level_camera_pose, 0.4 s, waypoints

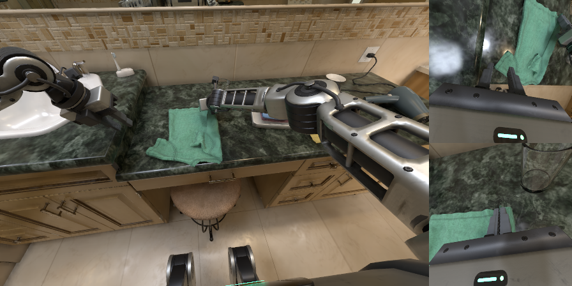R -30 406 607, -22 62 76, 96 0 28, 2. L -279 295 342, 25 90 35, 95 -30 11, 31. Base. Head -6 48. Camera 433, 0 74 67, 100 0 0
R492602402478562576596500528002 L430574335525590535595470511031 B500500500 E500500

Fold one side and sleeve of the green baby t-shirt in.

R489600401482562577597500523000
